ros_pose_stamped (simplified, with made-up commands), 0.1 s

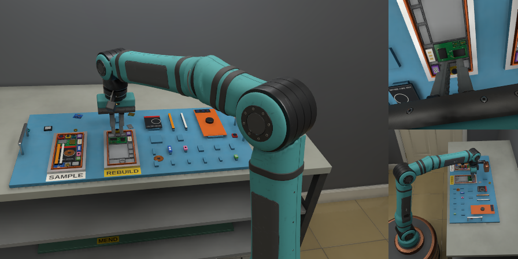R 601 385 47, -1 0 -100, -11 99 0, 13. Camera -384 334 710, 82 -17 -55, -15 -99 8
pose: {position: {x: 0.6006, y: 0.3855, z: 0.0465}, orientation: {x: 0.056, y: -0.998, z: -0.001, w: 0.003}}
gripper: {position: 0.0133}

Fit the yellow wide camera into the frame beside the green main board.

pose: {position: {x: 0.6011, y: 0.3845, z: 0.0430}, orientation: {x: 0.037, y: -0.999, z: 0.000, w: -0.002}}
gripper: {position: 0.0113}
